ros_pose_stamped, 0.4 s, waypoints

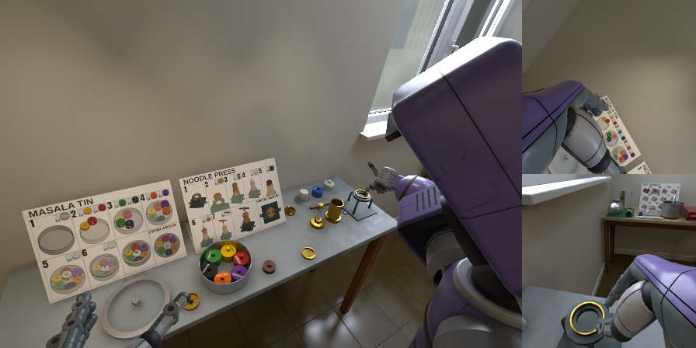R 169 -712 1005, 42 -34 -84, -62 -78 0, 10, tips 15 29 124, 15 65 125, 7 44 75, -10 40 66. L 426 246 1333, 47 -86 -18, -87 -49 10, 96, tips 15 12 123, 21 -106 124, 4 -106 125, -13 -107 122. Base. Camera 234 318 1631, 36 -75 -55, -88 -47 6
right_pose: {position: {x: 0.1693, y: -0.7122, z: 1.0047}, orientation: {x: 0.906, y: -0.317, z: 0.265, w: 0.093}}
right_gripper: {position: 0.0102}
right_thumb: {thumb_x: 0.0152, thumb_y: 0.0290, thumb_z: 0.1241}
right_index: {index_x: 0.0150, index_y: 0.0647, index_z: 0.1251}
right_middle: {middle_x: 0.0066, middle_y: 0.0438, middle_z: 0.0746}
right_ring: {ring_x: -0.0099, ring_y: 0.0401, ring_z: 0.0658}
left_pose: {position: {x: 0.4264, y: 0.2458, z: 1.3334}, orientation: {x: 0.680, y: -0.360, z: 0.532, w: 0.354}}
left_gripper: {position: 0.0960}
left_thumb: {thumb_x: 0.0150, thumb_y: 0.0120, thumb_z: 0.1231}
left_index: {index_x: 0.0211, index_y: -0.1056, index_z: 0.1242}
left_middle: {middle_x: 0.0040, middle_y: -0.1062, middle_z: 0.1253}
left_ring: {ring_x: -0.0126, ring_y: -0.1069, ring_z: 0.1215}
base: {forward: 0.0000, left: 0.0000, turn_left: 0.000}

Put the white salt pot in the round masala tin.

right_pose: {position: {x: 0.1711, y: -0.7124, z: 1.0043}, orientation: {x: 0.906, y: -0.317, z: 0.265, w: 0.093}}
right_gripper: {position: 0.0100}
right_thumb: {thumb_x: 0.0156, thumb_y: 0.0292, thumb_z: 0.1241}
right_index: {index_x: 0.0147, index_y: 0.0644, index_z: 0.1250}
right_middle: {middle_x: 0.0065, middle_y: 0.0439, middle_z: 0.0747}
right_ring: {ring_x: -0.0099, ring_y: 0.0403, ring_z: 0.0651}
left_pose: {position: {x: 0.4283, y: 0.2453, z: 1.3329}, orientation: {x: 0.680, y: -0.360, z: 0.532, w: 0.354}}
base: {forward: 0.0636, left: -0.0199, turn_left: 0.052}
